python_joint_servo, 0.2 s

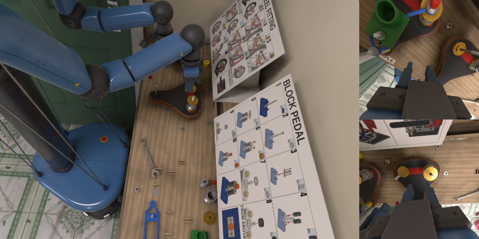R joints -32 25 81 -2 -101 25, 522 54 151, 8 1 -100, 12 -99 0, 32. L joints -4 -4 112 -1 -102 31, 429 198 118, 11 1 -99, 47 -88 4, 35. Torso joints 815. Base. Camera 432 -544 865, 7 52 -85, 99 3 11
right.servo_j([-0.559, 0.430, 1.408, -0.030, -1.764, 0.435])
right.gripper.move(0.032)
left.servo_j([-0.064, -0.065, 1.958, -0.017, -1.786, 0.547])
left.gripper.move(0.035)
torso.move(0.815)
base.move(0.000, 0.000, 0.000)

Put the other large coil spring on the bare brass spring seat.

right.servo_j([-0.451, 0.346, 1.500, -0.014, -1.820, 0.397])
left.servo_j([-0.099, 0.017, 1.820, -0.066, -1.621, 0.472])
left.gripper.move(0.022)
